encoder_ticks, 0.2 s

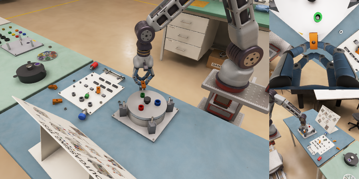R joints 43 26 107 1 47 2, 658 -354 105, 0 1 -100, 70 -72 -1, 14, tips 18 -15 146, 18 15 145, -18 4 146, -18 -6 146. Torso joints 421. Base. Camera 1280 47 665, -62 -45 -64, -60 80 2
2539,2342,3269,2057,2588,2072,14,18,-15,146,18,15,145,-18,4,146,-18,-6,146,421,0,0,2048

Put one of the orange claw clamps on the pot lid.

2539,2350,3274,2057,2574,2072,0,18,0,139,18,-8,135,-18,-19,132,-18,16,133,421,0,0,2048
